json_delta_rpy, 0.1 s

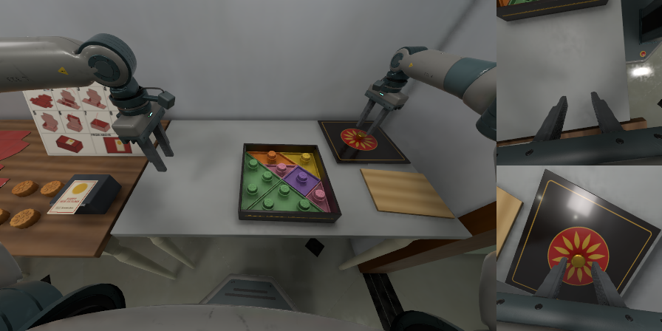R 765 -460 855, 0 0 -100, 94 35 0, 50. L 450 275 931, 0 0 -100, -100 -3 0, 49. Base. Camera 133 5 1290, 66 5 -75, 7 -100 0

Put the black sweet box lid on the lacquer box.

{"right": {"position": {"x": -1.0, "y": -1.5, "z": -8.0}}}
